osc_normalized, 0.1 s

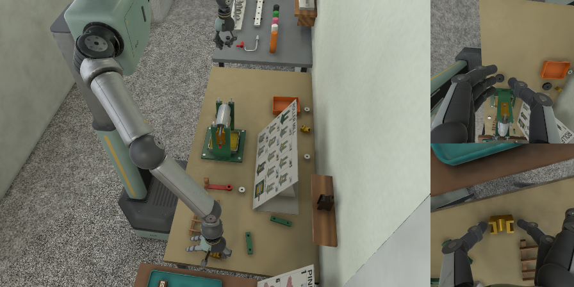R 467 -557 23, 0 -1 -100, -99 16 0, 54, tips 0 -37 145, 23 103 129, 0 35 147, -23 102 130. L 391 366 324, 0 -1 -100, 100 0 0, 20, tips 0 20 145, 23 -18 147, 0 -18 147, -23 -18 147. Base. Camera 595 -995 1277, -13 61 -78, 99 15 -5

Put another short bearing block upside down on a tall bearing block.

[0.000, 0.000, 0.000, 0.000, 0.000, 0.000, 0.15, 0.000, 0.000, 0.000, 0.000, 0.000, 0.000, 0.000, 0.000, 0.000, 0.000, 0.000, 0.000, 0.000, 0.000, 0.000, 0.000, 0.000, 0.000, 0.68, 0.000, 0.000, 0.000, 0.000, 0.000, 0.000, 0.000, 0.000, 0.000, 0.000, 0.000, 0.000, 0.000, 0.000, 0.000]
